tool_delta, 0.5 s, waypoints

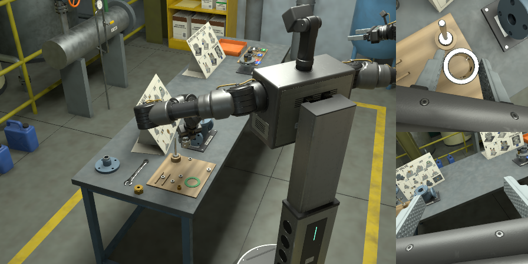R 749 725 1936, -79 29 54, 57 4 82, 110. L -67 1160 1692, -21 88 43, 90 1 43, 48. Base. Camera 2118, 0 55 83, 100 0 0

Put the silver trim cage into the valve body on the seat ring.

R500500499 L613617483466502555490 B500500500
